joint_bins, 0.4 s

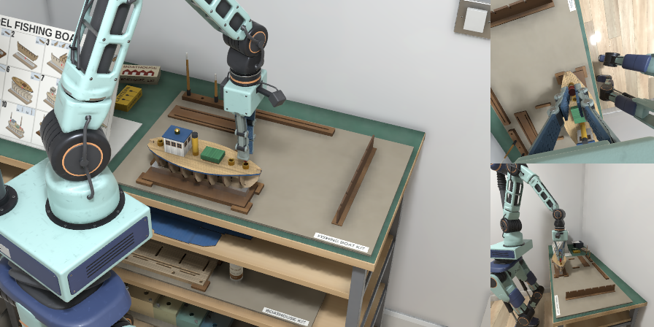R joints 27 17 15 125 -7 38 66, 403 -88 956, 1 0 -100, -96 -29 -1, 14. Torso joints 378. Camera -630 -931 2017, 60 49 -64, 64 -77 0

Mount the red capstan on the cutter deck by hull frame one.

123 135 125 127 123 124 134 0 128
